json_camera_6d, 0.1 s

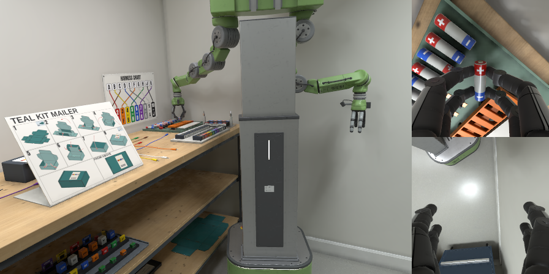R 797 -50 1555, 5 97 22, 56 -21 80, 126, tips 18 -74 147, 18 74 147, -18 74 147, -18 -74 147. L -194 -142 2149, 5 97 22, 99 -8 13, 11, tips 18 13 146, 18 -14 146, -18 -14 146, -18 13 146. Base. Camera 370, -5 -97 -22
{"right": {"position": [0.797, -0.050, 1.555], "rotation": [-0.829, -0.079, 0.553, 0.556, -0.208, 0.805], "gripper": 0.126, "thumb": [0.018, -0.074, 0.147], "index": [0.018, 0.074, 0.147], "middle": [-0.018, 0.074, 0.147], "ring": [-0.018, -0.074, 0.147]}, "left": {"position": [-0.194, -0.142, 2.149], "rotation": [-0.144, -0.210, 0.967, 0.988, -0.084, 0.129], "gripper": 0.011, "thumb": [0.018, 0.013, 0.146], "index": [0.018, -0.014, 0.146], "middle": [-0.018, -0.014, 0.146], "ring": [-0.018, 0.013, 0.146]}, "base": [0.000, 0.000, 0.000]}

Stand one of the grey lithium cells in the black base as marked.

{"right": {"position": [0.797, -0.050, 1.555], "rotation": [-0.829, -0.080, 0.553, 0.556, -0.208, 0.805], "gripper": 0.126, "thumb": [0.018, -0.074, 0.147], "index": [0.018, 0.074, 0.147], "middle": [-0.018, 0.074, 0.147], "ring": [-0.018, -0.074, 0.147]}, "left": {"position": [-0.197, -0.141, 2.144], "rotation": [-0.075, -0.214, 0.974, 0.996, -0.070, 0.061], "gripper": 0.000, "thumb": [0.018, -0.016, 0.128], "index": [0.018, 0.028, 0.117], "middle": [-0.018, 0.028, 0.118], "ring": [-0.018, -0.027, 0.118]}, "base": [0.000, 0.000, 0.000]}
